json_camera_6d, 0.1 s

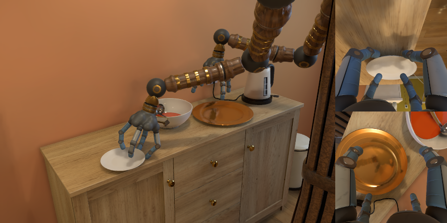R 236 -117 1725, -13 92 36, -39 -38 84, 195, tips 0 -110 179, 109 0 179, 0 109 179, -109 0 179. L -137 166 1365, -32 93 17, 93 35 -15, 90, tips 0 55 179, 55 0 179, 0 -55 179, -55 0 179. Camera 1526, -3 -92 -40
{"right": {"position": [0.236, -0.117, 1.725], "rotation": [-0.911, 0.033, -0.410, -0.391, -0.382, 0.838], "gripper": 0.195, "thumb": [0.000, -0.110, 0.179], "index": [0.109, 0.000, 0.179], "middle": [0.000, 0.109, 0.179], "ring": [-0.109, 0.000, 0.179]}, "left": {"position": [-0.137, 0.166, 1.365], "rotation": [0.198, -0.108, 0.974, 0.926, 0.346, -0.149], "gripper": 0.090, "thumb": [0.000, 0.055, 0.179], "index": [0.055, 0.000, 0.179], "middle": [0.000, -0.055, 0.179], "ring": [-0.055, 0.000, 0.179]}}

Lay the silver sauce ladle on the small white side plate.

{"right": {"position": [0.236, -0.117, 1.725], "rotation": [-0.911, 0.033, -0.410, -0.391, -0.383, 0.837], "gripper": 0.195, "thumb": [0.000, -0.110, 0.179], "index": [0.109, 0.000, 0.179], "middle": [0.000, 0.109, 0.179], "ring": [-0.109, 0.000, 0.179]}, "left": {"position": [-0.148, 0.169, 1.358], "rotation": [0.198, -0.109, 0.974, 0.926, 0.347, -0.149], "gripper": 0.090, "thumb": [0.000, 0.055, 0.179], "index": [0.055, 0.000, 0.179], "middle": [0.000, -0.055, 0.179], "ring": [-0.055, 0.000, 0.179]}}
